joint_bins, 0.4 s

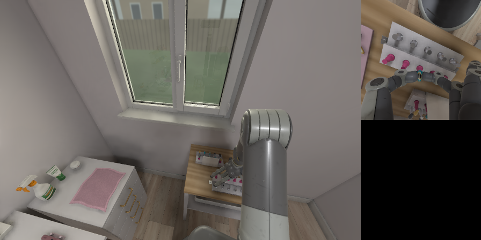R joints -16 39 -17 118 18 31 -150, 521 13 62, 0 2 -100, -51 86 1, 6, tips 0 -18 155, 30 117 163, 0 11 157, -30 115 164. Torso joints 770. Base. Camera 18 187 892, 74 28 -61, 35 -94 0

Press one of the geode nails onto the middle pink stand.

123 123 124 130 125 131 134 0 128 128 128 128 128 128 128 128 128 128 128 128 128 128 128 128
